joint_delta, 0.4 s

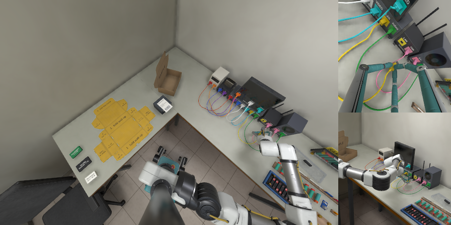R joints 129 90 -122 108 -125 58 -60, 612 -554 62, 63 -30 -71, -15 -95 28, 6, tips 0 -13 199, 2 2 195, -11 6 199. Torso joints 235. Base. Camera 157 13 933, 34 16 -93, 42 -91 -1

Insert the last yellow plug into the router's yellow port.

R451428485450429404511494t500508498i500500500m509489495 B500500500
